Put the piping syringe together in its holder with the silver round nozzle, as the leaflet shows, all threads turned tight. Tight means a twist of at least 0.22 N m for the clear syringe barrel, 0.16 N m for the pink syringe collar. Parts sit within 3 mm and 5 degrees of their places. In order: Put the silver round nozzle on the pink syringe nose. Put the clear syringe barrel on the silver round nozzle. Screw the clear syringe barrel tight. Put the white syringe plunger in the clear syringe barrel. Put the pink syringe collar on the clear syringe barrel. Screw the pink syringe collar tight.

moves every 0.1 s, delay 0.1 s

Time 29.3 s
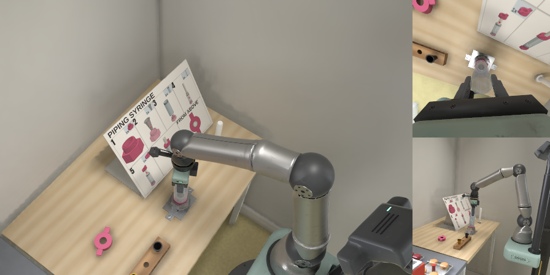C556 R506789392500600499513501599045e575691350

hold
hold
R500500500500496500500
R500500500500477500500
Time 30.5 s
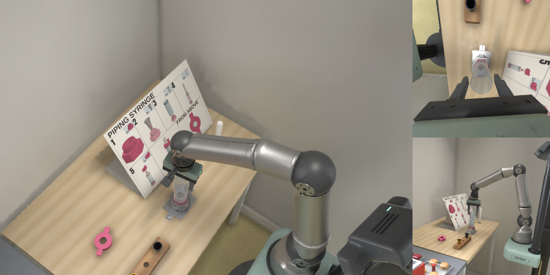C556 R506789392500600500403500524058e577691352

R500500500500447500500
R500500500500447500500
R500500500500447500500
R500500500500447499500
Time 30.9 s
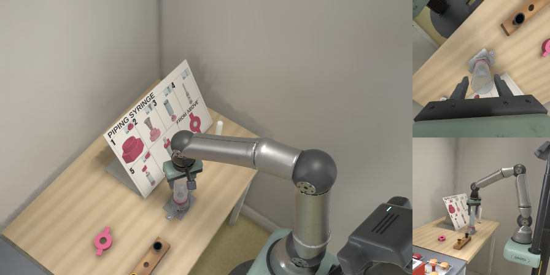C556 R506789392499600500417500445058e577691352

R500500500500447499500
R500500500500448500500
R500500500500448500500
R500500500500447500500
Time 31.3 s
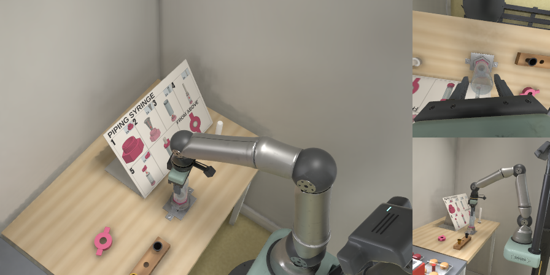C556 R506789392500600500483500401058e577691353

R500500500500447500500
R500500500500447500500
R500500500500447500500
R500500500500448500500
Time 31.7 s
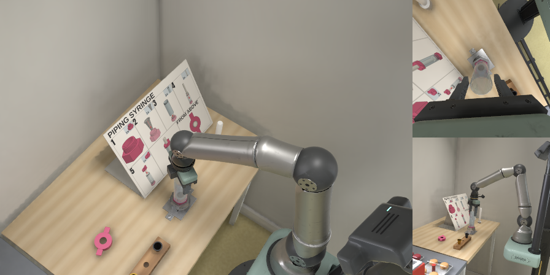C556 R506789392500600500561500420058e578691354

R500500500500448500500
R500500500500447500500
R500500500500447500500
R500500500500447500500
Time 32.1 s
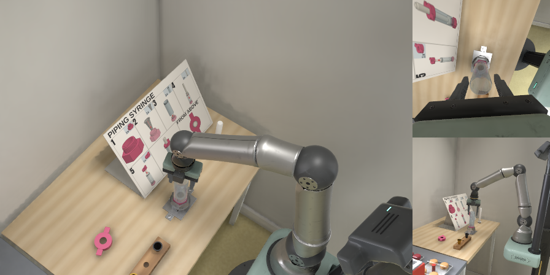C556 R506789392500600500599500490058e578691355

R500500500500451500500
R500500500500470500500
R500500500500490500500
hold
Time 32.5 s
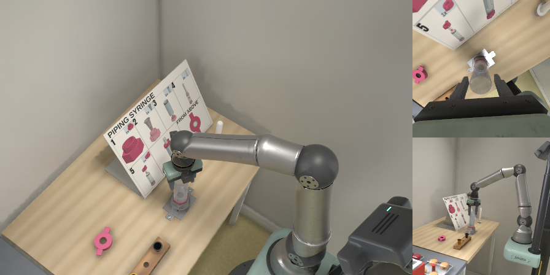C556 R506789392500600500589500545058e579691356

hold
R500500500500501500482
hold
hold
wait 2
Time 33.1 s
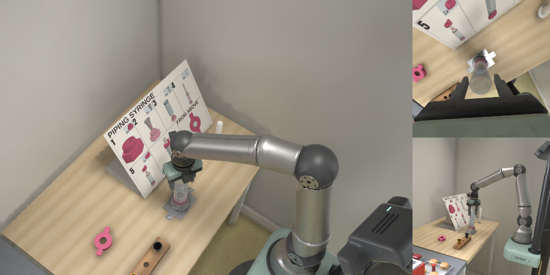C556 R506789392500600500589500545058e579691356

hold
hold
hold
R500500500500503500495
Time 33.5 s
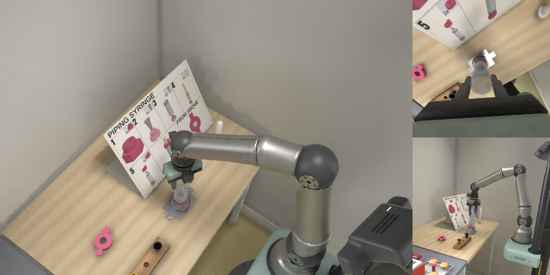C556 R506789392500600500589500545045e579691356

R500500500500522500500
R500500500500543500500
R500500500500551500500
R500500501500552500500
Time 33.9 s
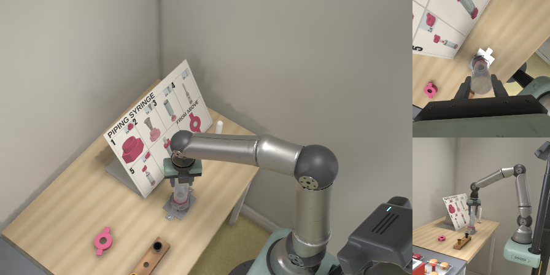C556 R506789392500600500600500493045e578691355

R500500501500553500500
R500500500500553500500
R500500500501553500500
R500500500501553500500
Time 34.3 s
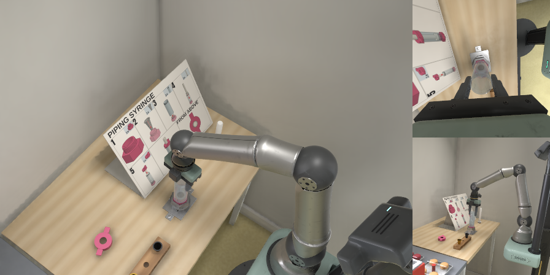C556 R506790392500600500563500422045e578691354

R500500501500553500500
R500500501500553500500
R500500501501553500500
R500500500501552500500
